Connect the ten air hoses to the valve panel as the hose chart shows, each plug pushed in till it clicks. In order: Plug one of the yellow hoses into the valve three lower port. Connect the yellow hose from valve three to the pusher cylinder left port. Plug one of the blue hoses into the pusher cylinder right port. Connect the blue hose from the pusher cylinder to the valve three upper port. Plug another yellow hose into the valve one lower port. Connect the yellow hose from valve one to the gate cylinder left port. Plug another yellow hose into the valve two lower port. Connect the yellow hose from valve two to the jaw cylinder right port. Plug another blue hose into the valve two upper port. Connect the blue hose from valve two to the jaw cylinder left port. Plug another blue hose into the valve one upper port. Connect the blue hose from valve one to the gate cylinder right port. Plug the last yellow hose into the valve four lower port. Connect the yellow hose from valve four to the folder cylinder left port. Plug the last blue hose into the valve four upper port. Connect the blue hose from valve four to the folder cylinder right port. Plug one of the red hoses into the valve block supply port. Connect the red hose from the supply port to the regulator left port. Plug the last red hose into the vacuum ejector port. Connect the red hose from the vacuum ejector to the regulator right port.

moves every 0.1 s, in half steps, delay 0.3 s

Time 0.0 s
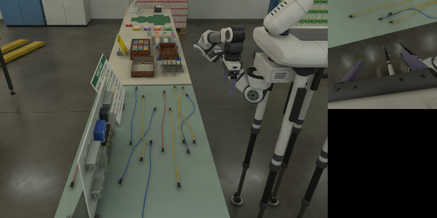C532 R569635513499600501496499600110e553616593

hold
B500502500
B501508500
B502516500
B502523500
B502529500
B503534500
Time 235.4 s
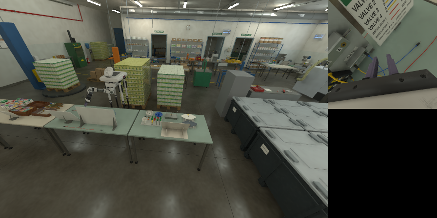C533 R170766665453581464439500579024e159733766

R443540537500538500500
R445540536502536499500e493504511
R442540535502536499500e495498510
R443538537500536500500e493508509
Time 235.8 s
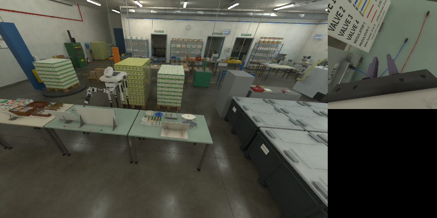C533 R159773672446581477460500592024e156736769

R445540536500536500500e491518505
R444546534500536500500e492522503
R442552533502538499500
R443566531500536500500
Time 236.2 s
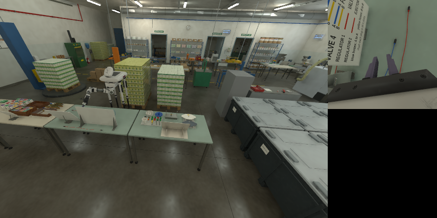C533 R146782680443582492487500599024e154738771

R445580525500532500500
R449590518500528500500e496546489
R455594511500524500500e499550485
R467584507500518500500e501546485
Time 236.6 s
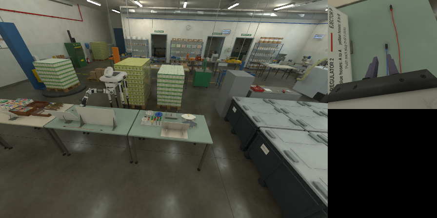C533 R133795687443582508515500599024e152747771

R475566502500512500500e504534486
R485538501e502520493
hold
hold
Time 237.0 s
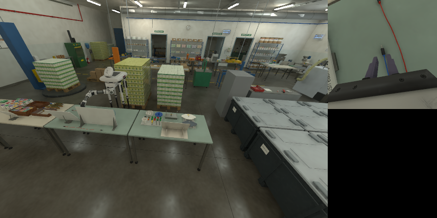C533 R124814689446582518531500595024e153756768

hold
R486510507500492500500
R471522514500486500500
R474534516500490500500
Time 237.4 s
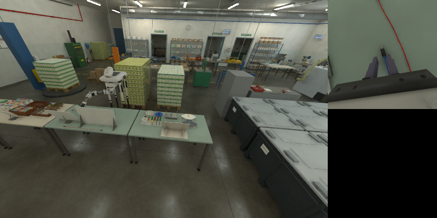C533 R123817690446582519532500595024e153757768

R484538510500494500500
R492524503
hold
hold
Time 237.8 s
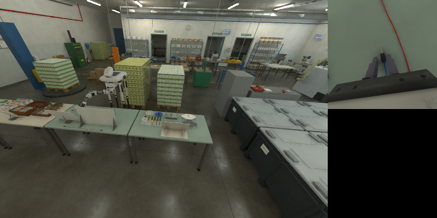C533 R118824692445582515525500597024e150760772

R500502500500500500475
R499500503
hold
hold
R500500500
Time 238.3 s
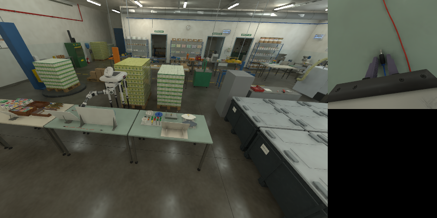C533 R117824692444582514525500597024e150761772

hold
hold
hold
hold
hold
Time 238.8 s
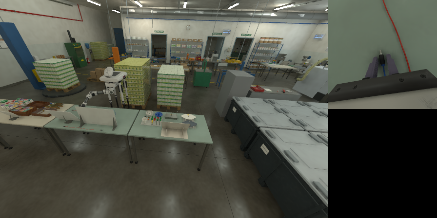C533 R117824693444582514525500597020e150760773

R499472504
R500442511e495462517
R499414515501498502500e495448521
R497398516501496502500e496444520
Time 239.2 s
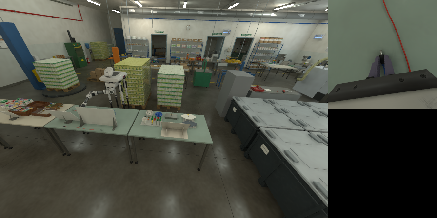C533 R117824693444582515525500597012e150760773

R493392511501494504500e501438521
R489390506503490508500e504440518
R486388503501488510500e506442517
R485390501501488510500e508444518
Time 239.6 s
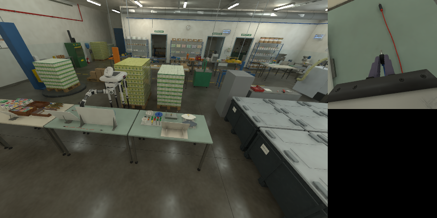C533 R117804696443581513523500597012e149747778

R485390499501486510500e512444515
R487388498501484510500e514444516
R487388500501484510500e515446518
R487388500500484511500e515450518
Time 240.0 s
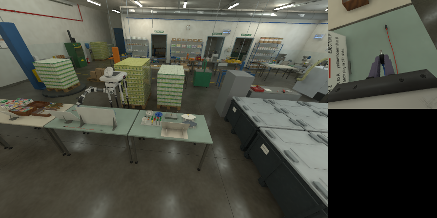C533 R115780696436577508513500599012e151735782

R489388500500484511500e510466516
R490388501500484513500e507476514
R492388501500484513500e505484513
R494388500498484513500e505484509
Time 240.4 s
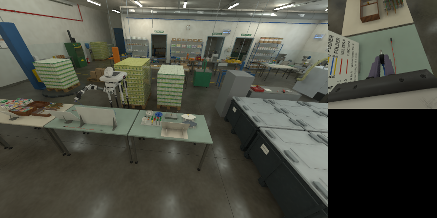C533 R112755697430571500501500600012e154724786

R494388500498482513500e505486507
R496386499498482513500e506488504
R496386499496482514500e504494501
R496390501497482516500e507488502
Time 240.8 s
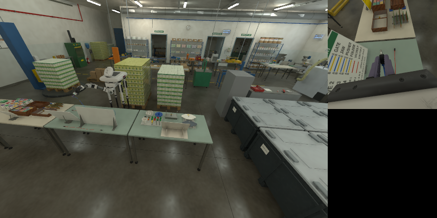C533 R111730697424565491488500599012e155721788

R498404501496484514500e506492498
R500418500495486510500e504494494
R501436497496488508500e504498492
R504444499498488507500e503500490
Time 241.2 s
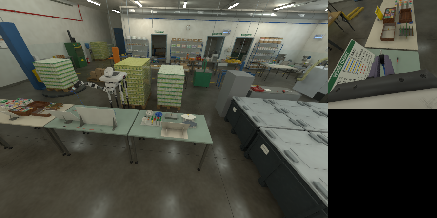C533 R111703697420555478473500596012e156718788

R508448499498488507500
R513448500498486507500
R523446498498484505500
R533448497497482503500e503498490
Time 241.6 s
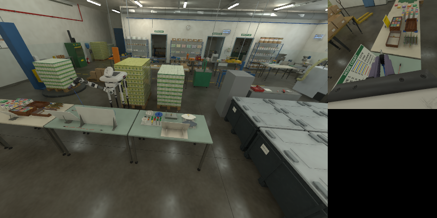C533 R112692697420551470465500594012e157718786

R555454494499476503500
R577464490500470500500
R597488487501468497500
R606514482504468494500e494512496
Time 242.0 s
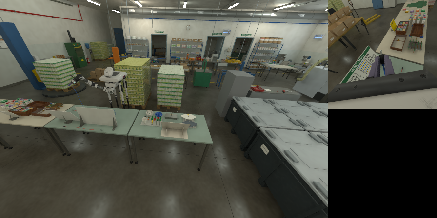C533 R120679696424548456450500587012e158716785

R604538476507470491500e493520492
R599554474507472491500e492524488
R591568470507474491500e490524489
R586576468509478490500e490526484
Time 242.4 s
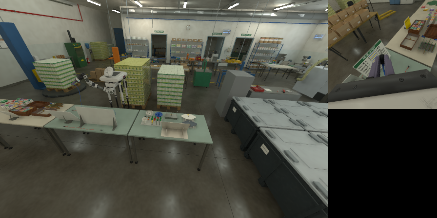C533 R142681693438551441431499573012e157718785

R580582468509480490500e493532473
R575584467510482492500e494538470
R575584467510482492500e497536467
R576582469511482494500e499536466
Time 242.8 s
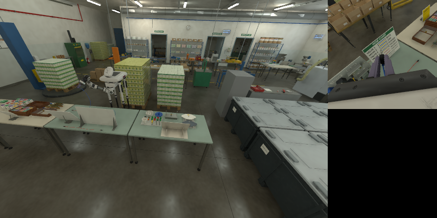C533 R161697686451558435420500560012e155725781

R576582469511482494500e501536466
R574582468511482494500e504536463
R574582468511482494500e506536462
R574582468511482494500e510534461
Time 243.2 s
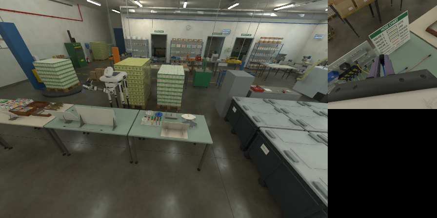C533 R175713680461564434413499550012e155733774

R574580470511482494500e511536460
R574580470511482494500e513538459
R574582468511482496500e517536458
R574582468511482496500e520532459
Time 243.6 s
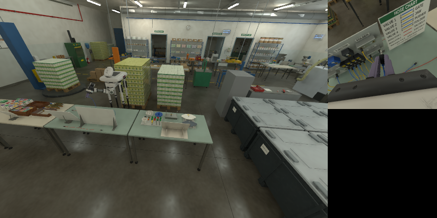C533 R191731672473571435408499538012e157741765

R571582467509482497500e520534461
R567582466509482497500e522538460
R561584462508484497500e526540459
R554586456506486498500e525538464
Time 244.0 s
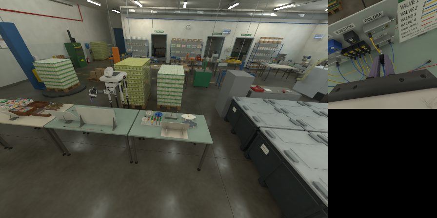C533 R207749665484577439403500526012e161748756

R544588451504488499500
R534588446502492499500e530554464
R523588439502494499500
R516584437500494500500
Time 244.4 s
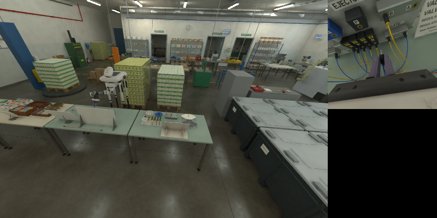C533 R220768656491581442401500514012e166757748

R505570443
R499550456
R498526475
hold
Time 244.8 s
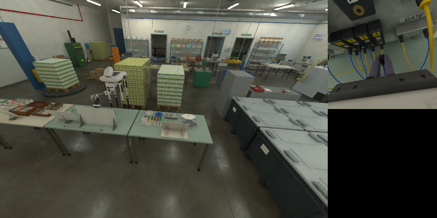C533 R224788641494581442400500510012e173767742

R497498499
hold
hold
R497500491
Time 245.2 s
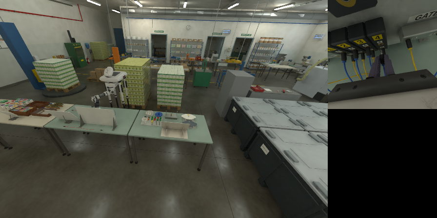C533 R224792638494581442400500510012e174769741

R493500481
R493500475
R496500476498500501500
R499498485
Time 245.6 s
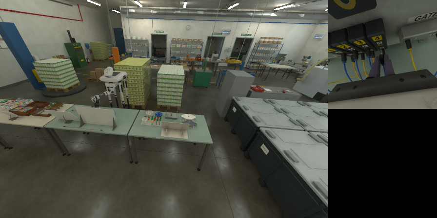C533 R223791636494581442400500510012e175769740

hold
R499496496
hold
R498496494
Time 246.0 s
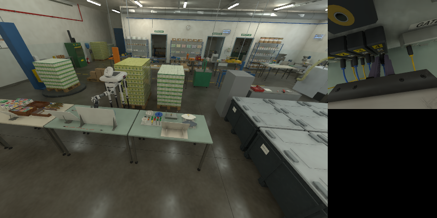C533 R222792633494581442400500510012e177769738

R498498488
R497500480
R496500476e508490493
R495500474494500500500e506494494
R495500474492500501500
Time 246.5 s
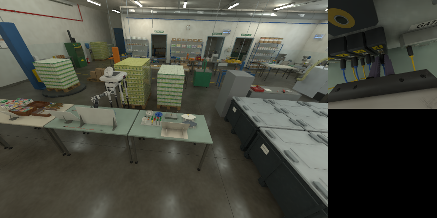C533 R222792631494582442400500510012e178769738

R497502478490500501500
R496502476
hold
hold
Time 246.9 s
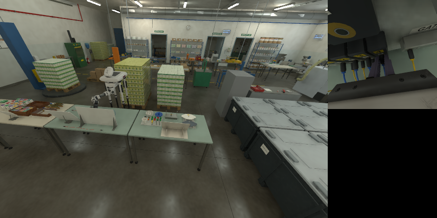C533 R222792630494581442400500510012e179768737

R499500490494500500500
R499500503497500499500
R499500504
hold
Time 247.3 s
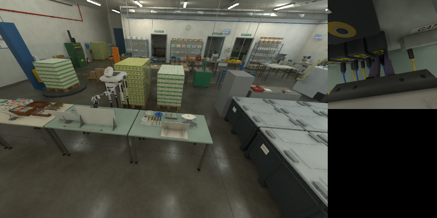C533 R222792630494581442400500510012e179768737

hold
R500498500
hold
hold
hold
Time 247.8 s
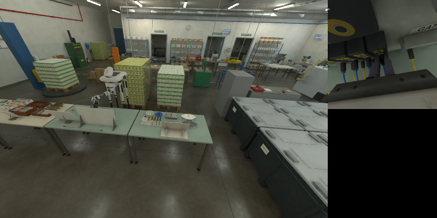C533 R222792630495581441400500510012e178769738

R501498502500500500512
hold
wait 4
R498494507
R498476526500502500500
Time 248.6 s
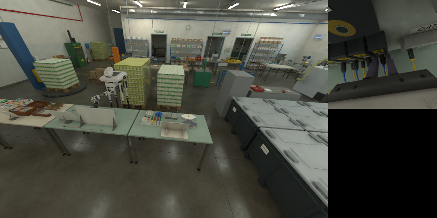C533 R222791630495581441400500510024e178768738

R498460549500508500500
R492458575500516500500e467480526
R484468594500524500500e459486535
R478480607501530502500e457490540
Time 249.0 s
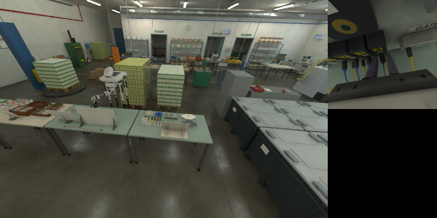C533 R222788634494581441401500511024e175767740

R472490607503534501500
R464498602502536499500
R453502590502538499500
R442508575502538499500
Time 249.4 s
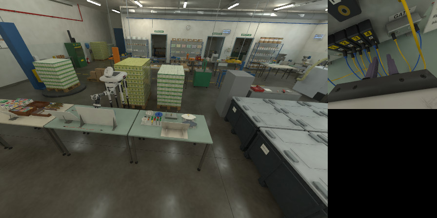C533 R219782655482580443404500529024e166765748

R433512562502538499500
R424516550503538501500
R416520540503538501500
R411524531502540499500
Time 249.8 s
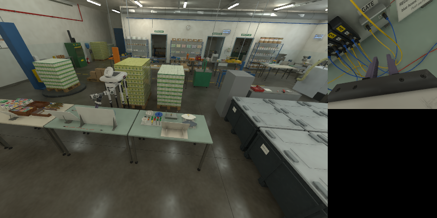C533 R206783675467581452418501557024e160768757

R409524525502540499500
R408524522502538499500
R408524522502536499500
R408526522500538500500
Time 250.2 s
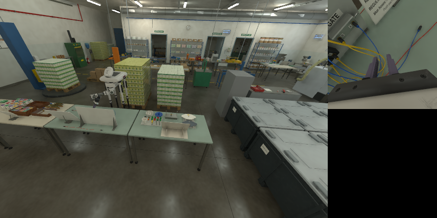C533 R189788682456581462435500576024e155772764

R409526523501538502500
R409526523501538502500
R408532522500536500500
R407542520500532500500
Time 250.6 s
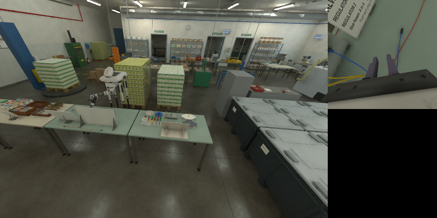C533 R167794688447582479463500593024e152777771

R411556518500526500500e470376547
R422570514500518500500e474298541
R422576521500514500500e487380530
R443568513499506498500e494496519
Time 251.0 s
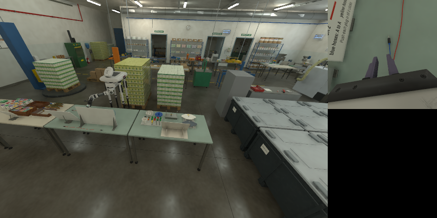C533 R149801691444582491484500599024e148772778

R471554502e496526508
R487524500
hold
hold
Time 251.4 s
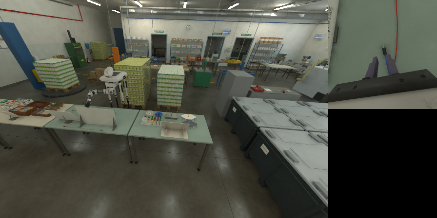C533 R135816694443582495492500600024e146759783

hold
R486512503500502500500
R473524507
R475534507
